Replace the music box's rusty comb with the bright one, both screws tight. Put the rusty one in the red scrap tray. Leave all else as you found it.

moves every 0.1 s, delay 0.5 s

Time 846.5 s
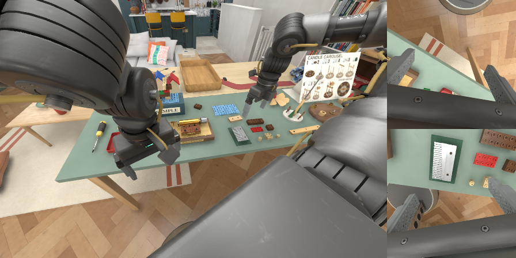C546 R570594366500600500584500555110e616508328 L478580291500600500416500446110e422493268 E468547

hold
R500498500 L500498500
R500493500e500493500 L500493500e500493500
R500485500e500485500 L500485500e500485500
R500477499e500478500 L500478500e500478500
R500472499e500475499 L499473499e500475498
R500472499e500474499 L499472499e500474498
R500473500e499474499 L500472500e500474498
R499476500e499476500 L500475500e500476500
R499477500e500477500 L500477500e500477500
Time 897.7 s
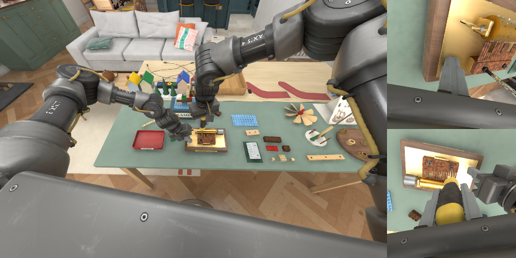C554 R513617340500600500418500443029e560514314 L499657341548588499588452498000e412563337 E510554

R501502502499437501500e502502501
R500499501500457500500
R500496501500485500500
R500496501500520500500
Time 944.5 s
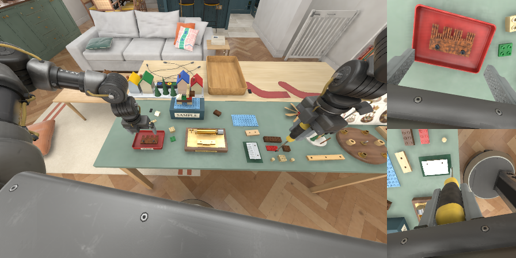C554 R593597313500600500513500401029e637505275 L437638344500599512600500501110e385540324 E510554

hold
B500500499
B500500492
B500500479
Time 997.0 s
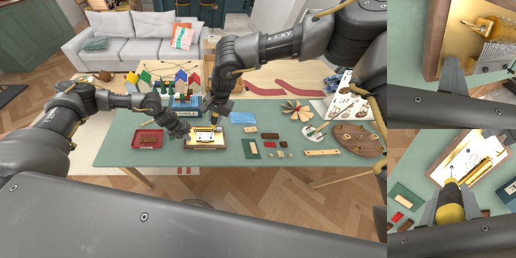C554 R526615343500600499405500532029e573516315 L497656344548588501588452501000e407573333 E510554

R501501501500433501500e500499500
R501501501500433500500e500500500
R501500501500433500500e500500500
R501500501500433500500e500500500
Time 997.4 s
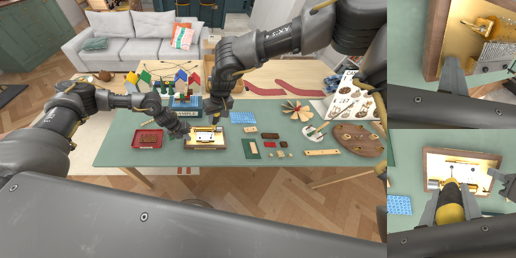C554 R526615342501600500415501447029e569510313 L497656344548588501588452501000e407573333 E510554

R500500501500433500500e500499500
R500500501500433500500e500500500
R500500502500437500500
R501500501500457500500e499499499
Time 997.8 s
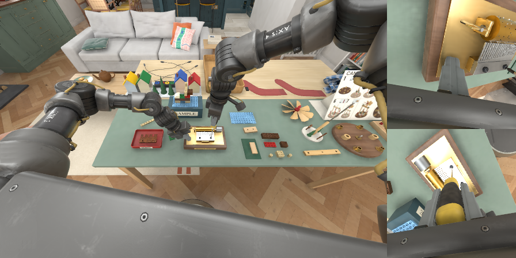C554 R526615342501600500489500401029e569510312 L497656344548588500588452501000e406573333 E510554

R501500501
R500501501500496500500
hold
hold
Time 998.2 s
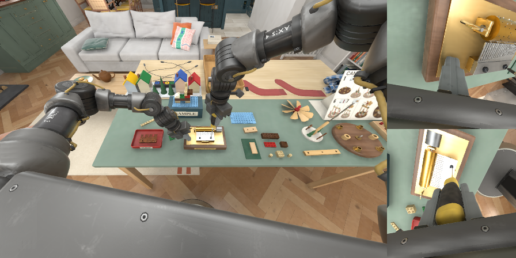C554 R526615343500600501569500428029e569509312 L497656344548588500588452501000e407573333 E510554

R501504501500502500500
R501507501500508500500
R501507501499529500500
R500503501500550500500
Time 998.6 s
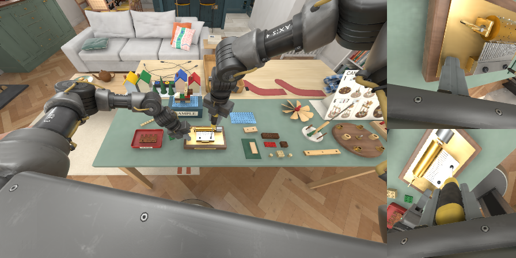C554 R526615343500600501580500441029e569509312 L497656344548588500588452501000e407573333 E510554

R500503501500564500500
R501503501500567501500
R501503501500568501500
R501503501500568501500
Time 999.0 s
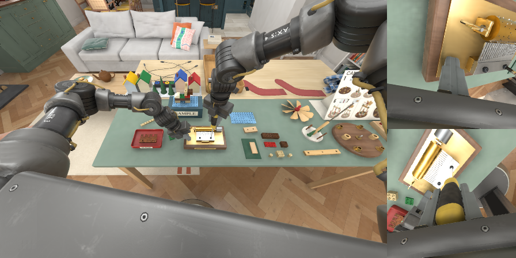C554 R526616343500600500572500430029e569511313 L497656344548588501588452501000e407573333 E510554

R500503501500568500500e508515505
R500503501500567500500
R500503501500567500500
R501503501500568501500
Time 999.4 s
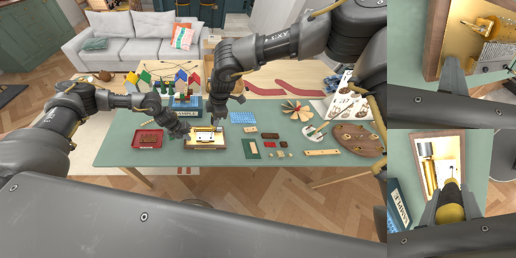C554 R526616343501600500495500400029e573517315 L497656344548588501588452501000e407573333 E510554

R501503501500568501500
R501503501500568500500e504509502
R500503501500567500500e500504501
R500503501500567500500e499500500
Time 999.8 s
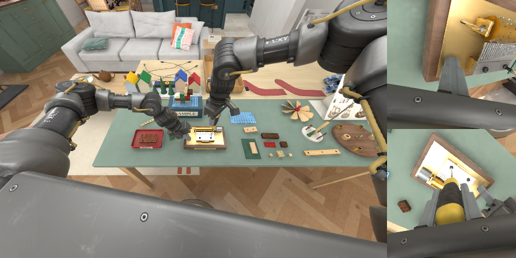C554 R526617343501600500413501450029e576522317 L497656344548588501588452501000e407573333 E510554

R500503501500567500500e501501500
R500503501500568500500e502502500
R501503501500567500500e501501500
R501503501500567500500e503501500
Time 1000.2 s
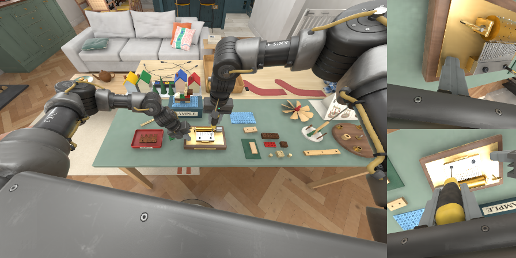C554 R526617343500600500403500526029e578526318 L497656344548588501588452501000e407573333 E510554

R501503501500567501500e501500500
R501503501500568500500e500503501
R500503501500567500500e499500500
R500502501500563500500
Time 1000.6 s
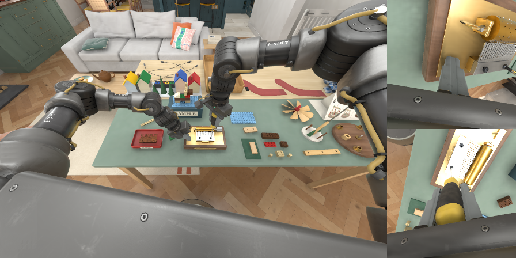C554 R526616343500600500459500591029e578526318 L497656344548588501588452501000e407573333 E510554

R501499501500543500500
R501496502499515501500
R501495502499480501500
R500497501500453500500
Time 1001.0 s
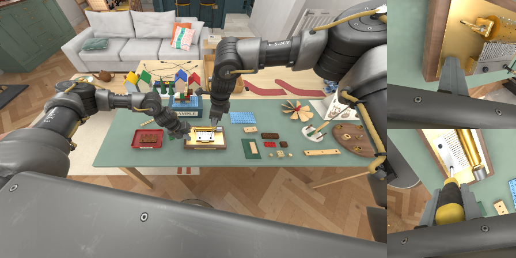C554 R526617343500600501544500590029e578526318 L497656344548588501588452501000e407573333 E510554

R500500500501437500500
R500501500500433500500
R501500501500433500500
R500500501500433500500e491484496
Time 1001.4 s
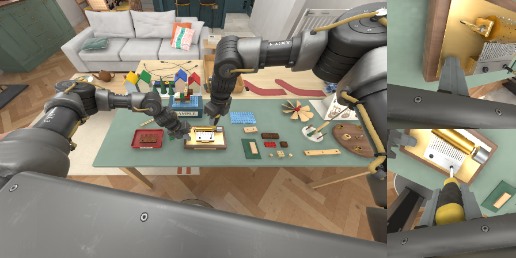C554 R526615343499600500567501575029e579526318 L497656344548588500588452501000e406573333 E510554

R500500501500434500500
R500500501500433500500
R501500501500432500500
R501500501500432500500e490484494
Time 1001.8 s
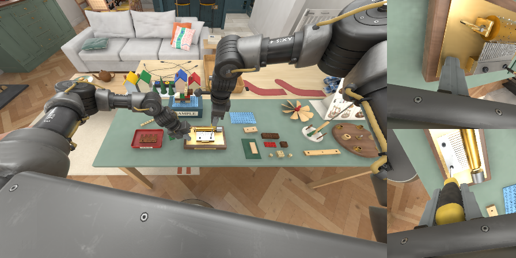C554 R526615343499600500476500597029e577522317 L497656344548588500588452501000e407573333 E510554

R501500501500433500500
R500500501500434500500
R500500501500433500500
R501500501500433500500e494492497
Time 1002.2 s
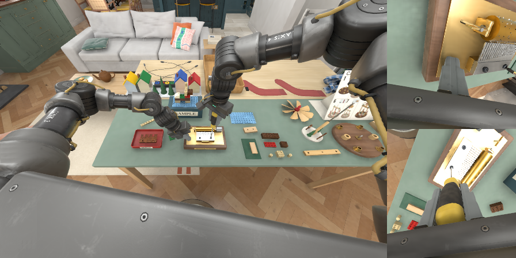C554 R526615343500600499410500543029e574517315 L497656344548588500588452501000e407573333 E510554

R501501501500433500500e500498499
R501501501500433501500
R501501501500433500500e501500500
R501500501500432500500e500499500
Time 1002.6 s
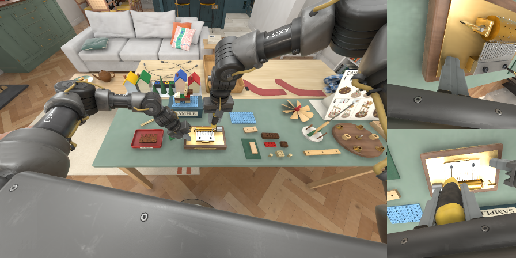C554 R526615343501600499406500467029e570511313 L497656344548588500588452501000e407573333 E510554

R500500501500433500500e501501501
R501500501500433500500e499498499
R501500501500433500500e501500500
R501500501500436500500
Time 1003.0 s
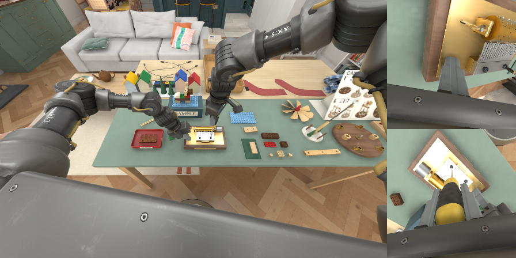C554 R526615343501600500467500406029e569510312 L497656344548588500588452501000e406573333 E510554

R500500501500458500500e499500500
R500500501500480500500
R500501501
hold
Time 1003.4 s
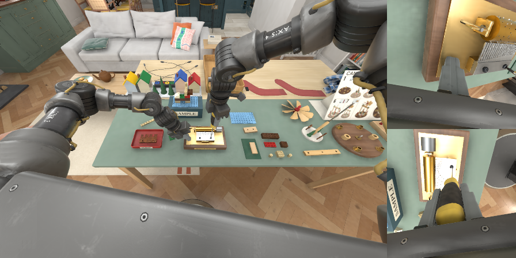C554 R526615343500600501561500421029e569510312 L497656344548588500588452501000e407573333 E510554

hold
hold
R501504501500502500500
R501507501500508500500
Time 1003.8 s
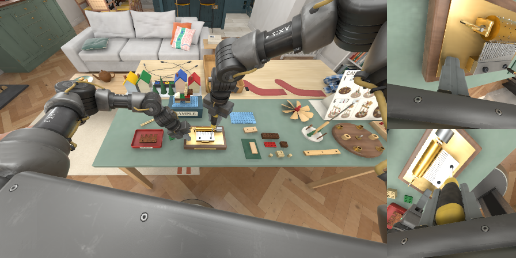C554 R526615343500600501580500441029e569510312 L497656344548588500588452501000e407573333 E510554

R501506501499528500500
R500503501500550500500
R500503500500564500500
R500503500500567500500
R501503501500567500500
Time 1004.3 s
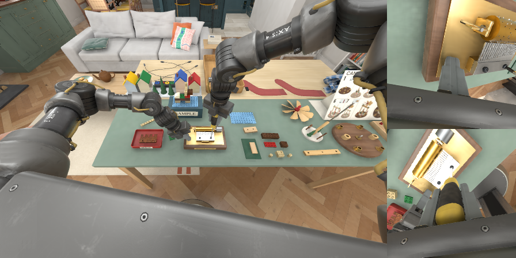C554 R526617343500600501578500438029e569511313 L497656344548588501588452501000e407573333 E510554

R501503501500567501500e509515505
R501503501500568501500
R501503500500567500500
R500503501500568500500
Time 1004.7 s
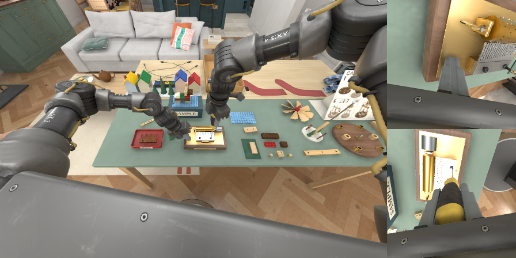C554 R526617343501600501516500401029e572516315 L497656344548588501588452501000e407573333 E510554

R501503501499567500500
R501503501499567501500e506516504
R500503500500567500500e503506501
R500503500500567500500
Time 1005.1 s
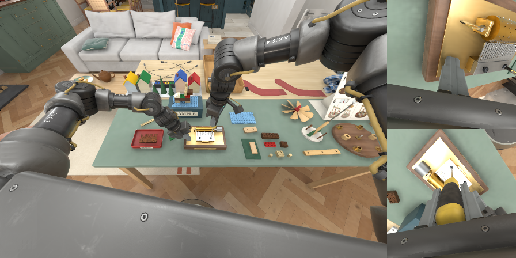C554 R526617343501600500434500425029e575521317 L497656344548588501588452501000e407573333 E510554

R500503501500567500500e501501500
R500503501499568500500e501503501
R500503501499567500500e500499500
R500503501500567500500e502501500
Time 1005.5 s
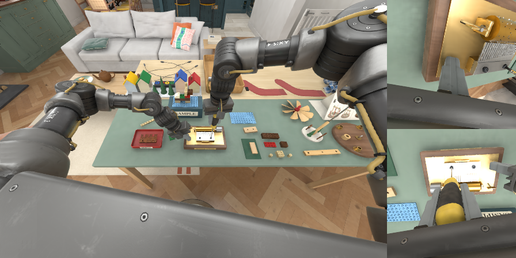C554 R526617343500600499400500504029e578526318 L497656344548588501588452501000e407573333 E510554

R501503501500567500500e501501500
R501503501500567500500e501501500
R501503501500568500500e501504501
R501503501500568500500e501501500
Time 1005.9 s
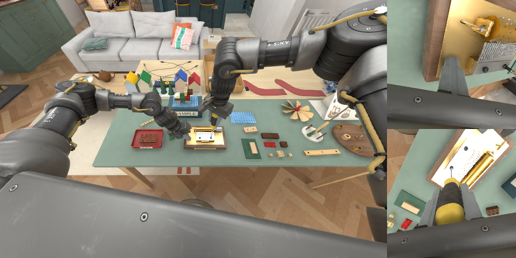C554 R526617343500600500440500580029e578526318 L497656344548588501588452501000e407573333 E510554

R501502501500564500500
R501499501500542500500
R501496501500515500500
R501495501500480500500
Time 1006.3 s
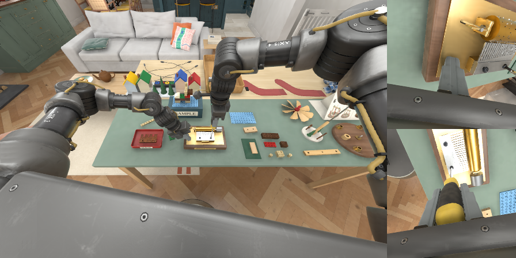C554 R526617343500600500523500597029e578526318 L497656344548588501588452501000e407573333 E510554

R500497501500453500500
R499499501500437500500
R500501501500434500500
R500500500500433500500
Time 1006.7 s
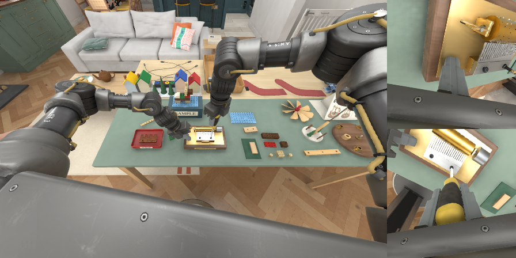C554 R526616343500600501573500568029e579527318 L497656344548588500588452501000e407573333 E510554

R501500500500433500500e493485496
R501500501500433500500
R501500501500433500500
R500501501500432500500e489484495
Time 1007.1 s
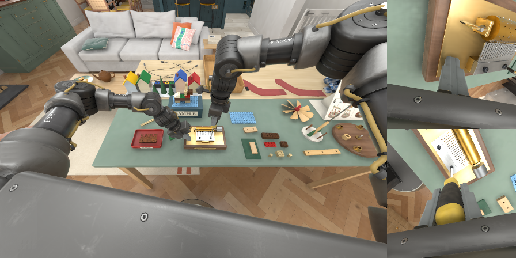C554 R526615343499600500510500600029e578523317 L497656344548588500588452501000e407573333 E510554

R500501501500432500500
R501500501500433500500
R501500501500433500500
R501500501500433500500
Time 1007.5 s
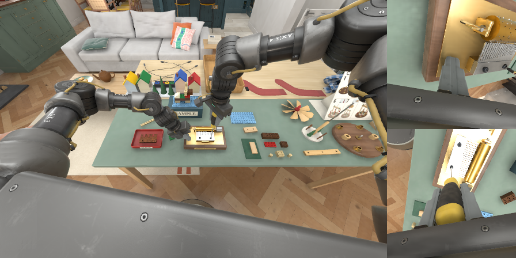C554 R526615342499600499421500562029e575518316 L497656344548588500588452501000e407573333 E510554

R501500501500433500500e493492497
R501500501500433500500e497495498
R501500501500432500500e499498499
R501501501500432500500e500500500
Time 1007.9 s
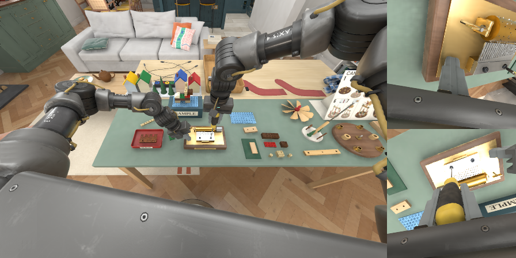C554 R526616342500600499401500488029e571513314 L497656344548588500588452501000e407573333 E510554

R500500501500432500500
R500500501500432500500e501500500
R500500501500433500500
R500501501499433500500e502502501
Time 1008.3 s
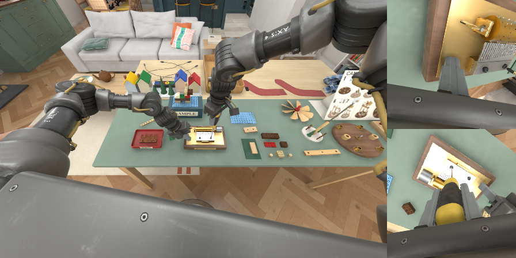C554 R526616342501600500446500416029e569510313 L497656344548588500588452501000e407573333 E510554

R501500502500437500500e501500500
R500500501500458500500
R501500501500481500500
hold
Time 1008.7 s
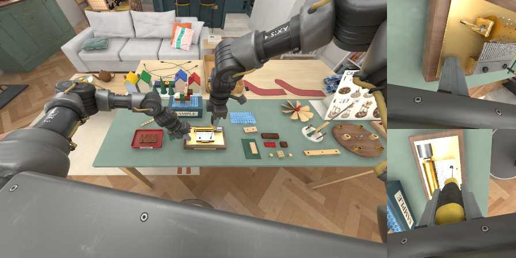C554 R526616342501600501532500405029e569510312 L497656344548588501588452501000e407573333 E510554

hold
R501505502500502500500
R501508502500508500500
R501507501500527500500
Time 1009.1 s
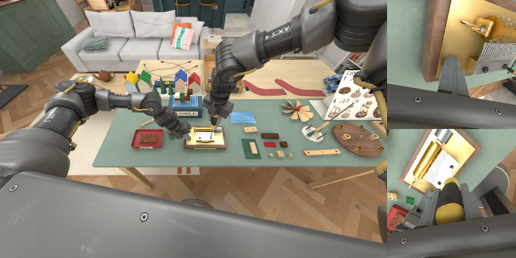C554 R526615342501600501580500440029e569510312 L497656344548588500588452501000e407573333 E510554

R500503501500546500500
R500503500500559500500
R501503501500562500500
R501503501500563501500
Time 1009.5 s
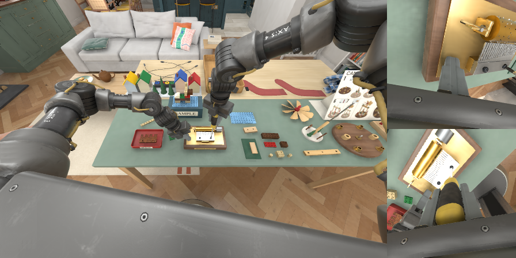C554 R526617343500600501578500438029e569511313 L497656344548588500588452501000e407573333 E510554

R501503501500563501500
R501503500500563500500
R500503501500562500500
R500503501500562500500e506514504
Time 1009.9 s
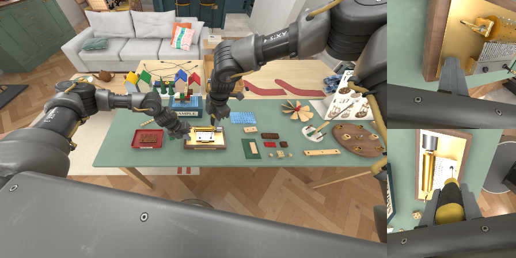C554 R526617343501600500521500402029e572515315 L497656344548588501588452501000e407573333 E510554

R501503501500564500500
R501503501500563500500
R501503501500563500500e505513503
R501503501500563500500e503505501
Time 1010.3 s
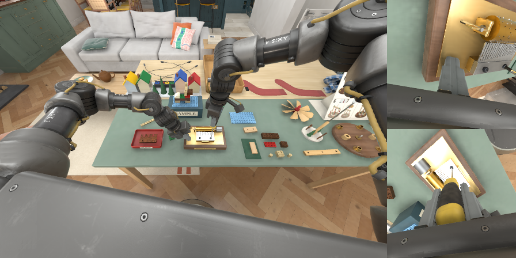C554 R526617343501600500443500418029e575521317 L497656344548588501588452501000e407573333 E510554

R500503501500563500500
R500503501500563500500e501500500
R500502501500560500500
R501499501500540500500e502498499
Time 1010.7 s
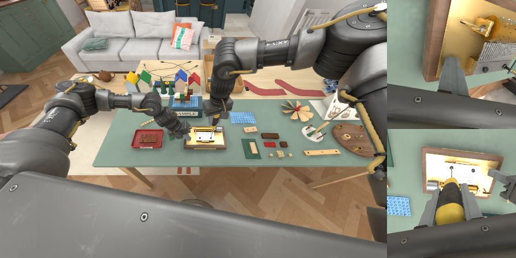C554 R526617343500600499401500486029e577526318 L497656344548588501588452501000e407573333 E510554

R501496501500515500500
R501495501500481500500
R500497500500456500500
R500500500500441500500
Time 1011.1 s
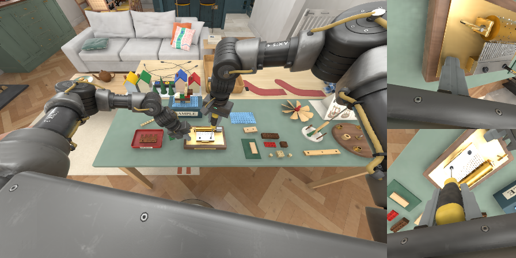C554 R526617343500600500427500569029e578527318 L497656344548588501588452501000e407573333 E510554

R501500501500438500500
R501500501500437500500
R500500501500436500500
R500501501500436500500
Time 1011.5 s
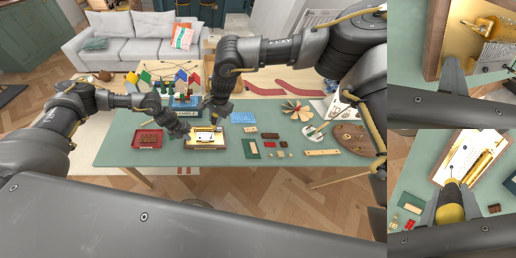C554 R526616342500600500415500553029e578524317 L497656344548588501588452501000e406573333 E510554

R501501501500437500500
R501500501500437500500
R501500501500437500500e490485495
R500500501500438500500
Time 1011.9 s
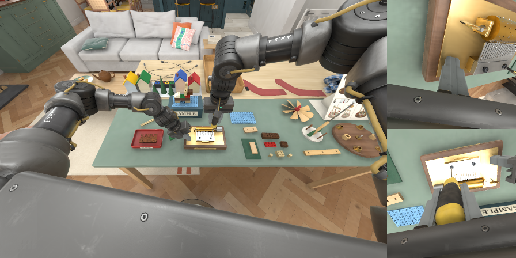C554 R526616342500600500404500473029e575520316 L497656344548588500588452501000e407573333 E510554

R501500502500438500500
R500500502500438500500
R501500501500437500500e494493497
R501501501499437500500
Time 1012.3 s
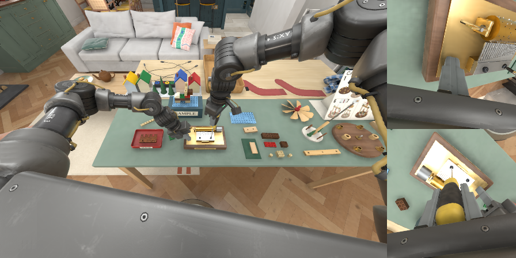C554 R526616342501600500455500410029e572515314 L497656344548588500588452501000e407573333 E510554

R501500501500441500500
R500500502500460500500
R500500501
hold
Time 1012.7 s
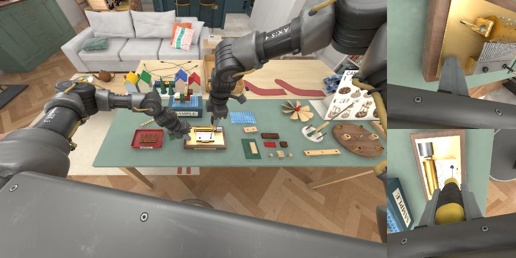C554 R526616343501600501536501407029e569510313 L497656344548588500588452501000e407573333 E510554

R501500501500500500500
hold
R500503501500502500500
R500507501500505500500e504510505
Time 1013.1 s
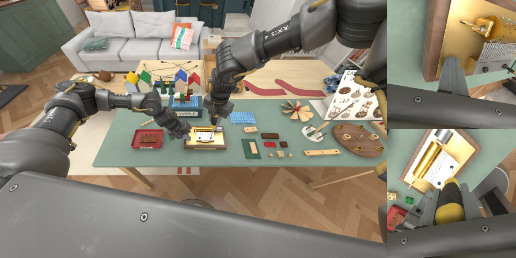C554 R526616343500600501580500440029e567508312 L497656344548588501588452501000e407573333 E510554

R500508501500516500500e509517508
R501505501500531500500e512518508
R501504501500544500500e510515506
R502504501500549500500
R501504501500546500500
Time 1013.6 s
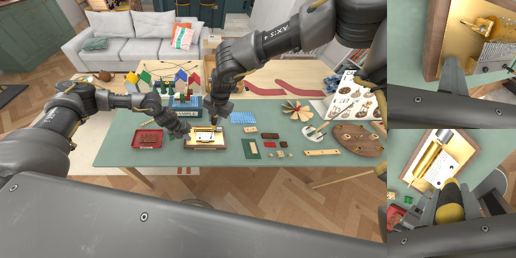C554 R526617343501600501579500438029e568509312 L497656344548588501588452501000e407573333 E510554

R501504501500539500500
R501504501500532500500
R501504501500529500500
R501504501500528500500
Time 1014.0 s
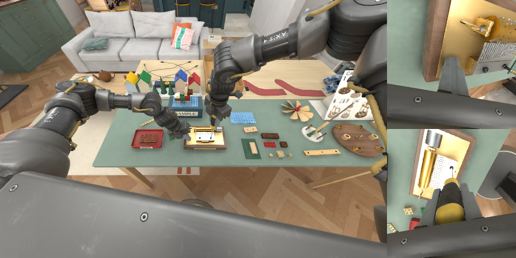C554 R526617343501600501533500406029e571515315 L497656344548588501588452501000e407573333 E510554

R501504501500528500500
R501504501500528500500
R501504501500528500500
R501504501500528500500
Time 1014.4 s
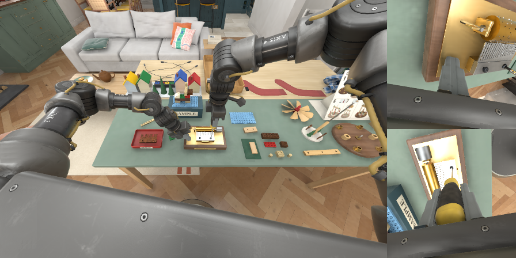C554 R526617343501600500495500400029e573518316 L497656344548588501588452501000e407573333 E510554

R501504501500529500500
R501504501500529500500
R501504501500528500500
R501504501500528500500e502502500
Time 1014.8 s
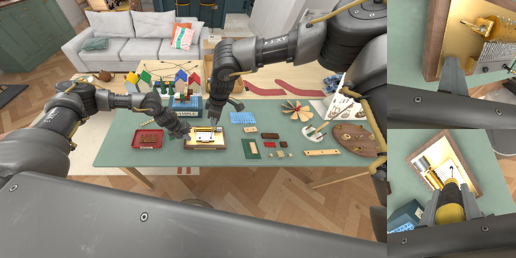C554 R526617343501600500460500408029e574521317 L497656344548588501588452501000e407573333 E510554

R501504501500528500500e501500500
R501504501500528500500e502501500
R501504501500528500500
R501504501500528500500
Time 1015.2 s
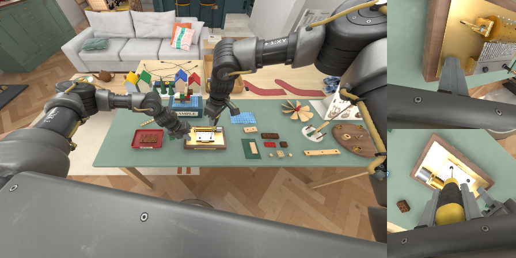C554 R526617343501600499429500429029e576523317 L497656344548588501588452501000e407573333 E510554

R501504501500528500500
R501504501500528500500
R501504501500528500500
R501504501500523500500
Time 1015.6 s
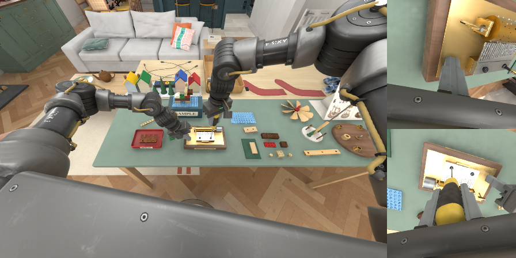C554 R526617343501600499408500460029e576523317 L497656344548588501588452501000e407573333 E510554

R501504501500513500500
hold
hold
R501504501500503500500
